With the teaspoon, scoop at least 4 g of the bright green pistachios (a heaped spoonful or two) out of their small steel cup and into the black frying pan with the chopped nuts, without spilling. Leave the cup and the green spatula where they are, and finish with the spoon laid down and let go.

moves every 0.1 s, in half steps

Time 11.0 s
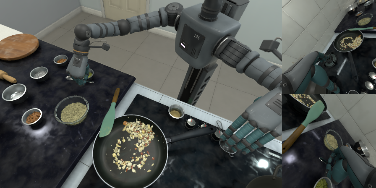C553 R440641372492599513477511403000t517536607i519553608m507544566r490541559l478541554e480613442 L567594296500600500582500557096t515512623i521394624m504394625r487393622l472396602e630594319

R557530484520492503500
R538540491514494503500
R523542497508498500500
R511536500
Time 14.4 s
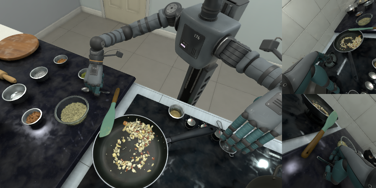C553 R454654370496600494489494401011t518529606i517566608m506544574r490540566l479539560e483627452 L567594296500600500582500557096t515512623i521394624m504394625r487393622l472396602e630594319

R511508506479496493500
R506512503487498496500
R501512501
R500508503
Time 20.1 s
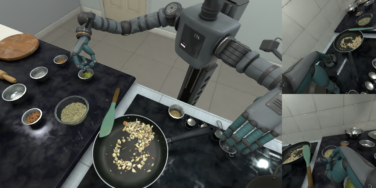C553 R448620374549567444429493430000t518536606i519553608m506544567r490541561l479540555e482624460 L567594296500600500582500557096t515512623i521394624m504394625r487393622l472396602e630594319

R484500524480522477500
R483508528480522477500
R484512529478522477500
R488514528480518483500
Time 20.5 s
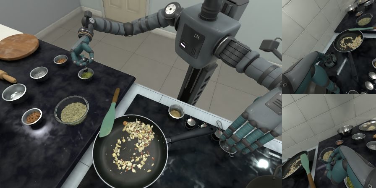C553 R444621379548547426417497444000t518536606i519553608m506544567r490541561l479540555e486631467 L567594296500600500582500557096t515512623i521394624m504394625r487393622l472396602e630594319

R493512521485514487500
R496508513492508491500
R498502507497504497500
R500500503
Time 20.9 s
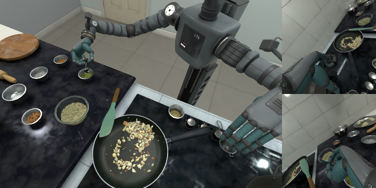C553 R443622382545539420413499450000t518536606i519553608m506544567r490541561l479540555e489635470 L567594296500600500582500557096t515512623i521394624m504394625r487393622l472396602e630594319

hold
hold
R503504503
R504508501
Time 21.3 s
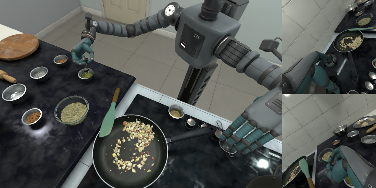C553 R443623382545539420413499450000t518536606i519553608m506544567r490541561l479540555e489635470 L567594296500600500582500557096t515512623i521394624m504394625r487393622l472396602e630594319

R503516500
R503522500
R501524501
R501522501
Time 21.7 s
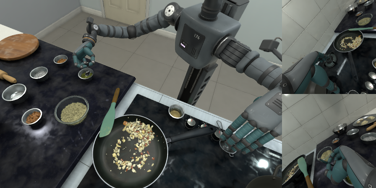C553 R443628381545539420413499450000t518536606i519553608m506544567r490541561l479540555e491637470 L567594296500600500582500557096t515512623i521394624m504394625r487393622l472396602e630594319

R503522500
R504522499503500503500
R506520497510500510500
R507518496518500516500e493488507
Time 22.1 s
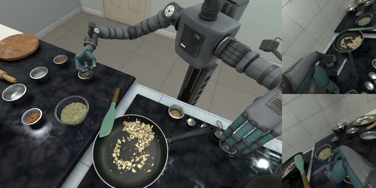C553 R444632381544543421413497450000t518536606i519553608m506544567r490541561l479540555e492638470 L567594296500600500582500557096t515512623i521394624m504394625r487393622l472396602e630594319

R509516494525500520500
R510514493528500523500
R509514494527500524500
R506516497527500524500
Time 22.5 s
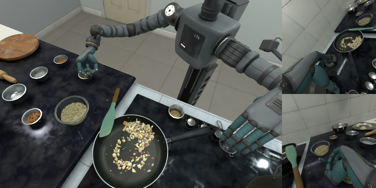C553 R445637379533567434414492449000t518536606i519553608m506544567r490541561l479540555e489634472 L567594296500600500582500557096t515512623i521394624m504394625r487393622l472396602e630594319

R503516500525500523500
R501516501524500522500
R503518503524500522500
R501518504522500520500
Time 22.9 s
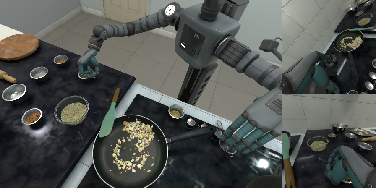C553 R445642380521583448416488447000t518536606i519553608m506544567r490541561l479540555e488632471 L567594296500600500582500557096t515512623i521394624m504394625r487393622l472396602e630594319

R498518507522500517500
R496516507520500517500
R499512504520500517500
R503510500520500517500
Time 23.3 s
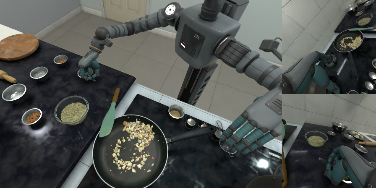C553 R443646381509592462418485445000t518536606i519553608m506544567r490541561l479540555e487631470 L567594296500600500582500557096t515512623i521394624m504394625r487393622l472396602e630594319

R506506497520500517500
R507502496518500516500
R507500496518500516500
R507500496518500516500
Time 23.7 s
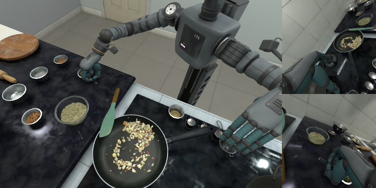C553 R444647380497597475420483443000t518536606i519553608m506544567r490541561l479540555e485630466 L567594296500600500582500557096t515512623i521394624m504394625r487393622l472396602e630594319

R507500496520500517500
R507502496521500519500
R507504496522498520500
R506506497524498522500
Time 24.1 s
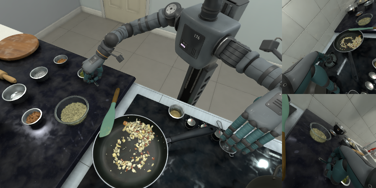C553 R445648379483598492423481439000t518536606i519553608m506544567r490541561l479540555e484629461 L567594296500600500582500557096t515512623i521394624m504394625r487393622l472396602e630594319

R506506497524500522500
R507506496525500520500
R506496497518500516500
R504480499508500509500
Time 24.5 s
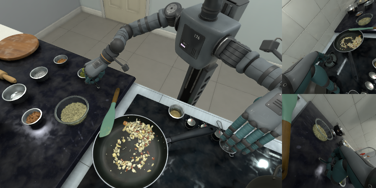C553 R446647379470595507425481437000t518536606i519553608m506544567r490541561l479540555e483628456 L567594296500600500582500557096t515512623i521394624m504394625r487393622l472396602e630594319

R504466499
R504460499
R503460500
R503464500
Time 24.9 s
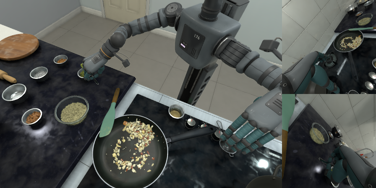C553 R446639378469595507425481436000t518536606i519553608m506544567r490541561l479540555e482624453 L567594296500600500582500557096t515512623i521394624m504394625r487393622l472396602e630594319

R501476501
hold
hold
hold
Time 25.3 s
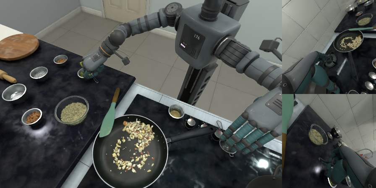C553 R446637378469595507425481436000t518536606i519553608m506544567r490541561l479540555e482623452 L567594296500600500582500557096t515512623i521394624m504394625r487393622l472396602e630594319

hold
hold
hold
R506492497
R514482489500498500500t501504499i500497499r500501499l500500499
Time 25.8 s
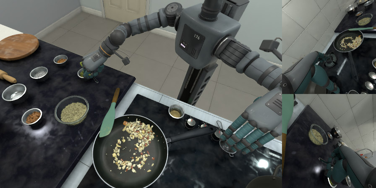C553 R447637377469595507425481436000t518536606i519553608m506544567r490541561l479540555e482623451 L567594296500600500582500557096t515512623i521394624m504394625r487393622l472396602e630594319

R524472476500494500500e496480473
R533466468500492500500
R542464460500490500500 L501500504
R549468450500486500500
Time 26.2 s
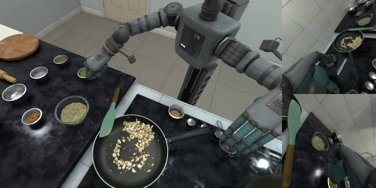C553 R453630370469595506429481432000t518537606i519553609m506544567r490542560l479541554e481619444 L567594296500600500582500557096t515512623i521394624m504394625r487393622l472396602e630594319

R554474444500484500500
R559480443500484500500
R563482439500482500500
R564484437500480500500
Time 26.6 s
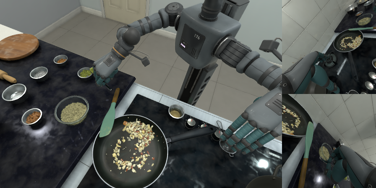C553 R466625356468595502438481423000t518537606i519553609m506544567r490542560l479541554e484616432 L567594296500600500582500557096t515512623i521394624m504394625r487393622l472396602e630594319

R566486436497478500500e513474453
R566490436497478500500e513468456
R566492436500478500500e522478451
R567496434500476500500e529486447
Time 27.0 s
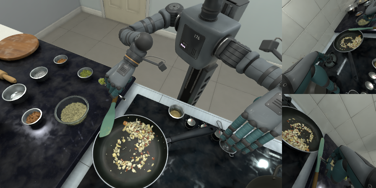C553 R481623341468595497452481414000t518537606i519553609m506544567r490542560l479541554e487610421 L567594296500600500582500557096t515512623i521394624m504394625r487393622l472396602e630594319

R567498434499476499500
R566498436497478497500
R564498437497478497500e529472458
R562498440499478499500e523456469
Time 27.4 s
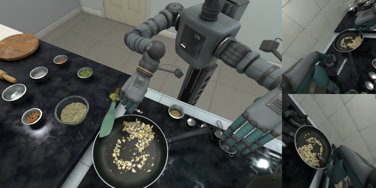C553 R494623327471595492466481408000t518537606i519553609m506544567r490542560l479541554e494607411 L567594296500600500582500557096t515512623i521394624m504394625r487393622l472396602e630594319

R559498443497478497500e524452468
R557498444496480496500t500502499i501496497e530458471
R552500444494486494500e537464467
R547500445493488490500e540472467
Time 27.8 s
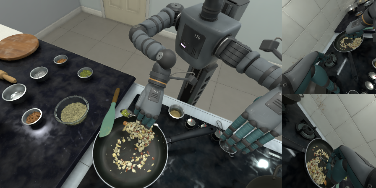C553 R508623311475596485480480404000t518536606i519553609m506544567r490542560l479541554e501597404 L567594296500600500582500557096t515512623i521394624m504394625r487393622l472396602e630594319

R539502454488492481500e527486479
R530504462483496474500e516498487
R522506473481498469500e503506494
R513506482482498467500e494506503
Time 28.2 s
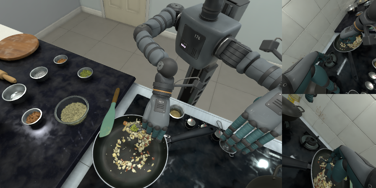C553 R516624301494596474481474406000t518536606i519553609m506544567r490542560l479541554e504595401 L567594296500600500582500557096t515512623i521394624m504394625r487393622l472396602e630594319

R506506489483500466500e489504508
R503504492488502464500e491502508
R497504494491504465500e494502503
R493504496491506465500
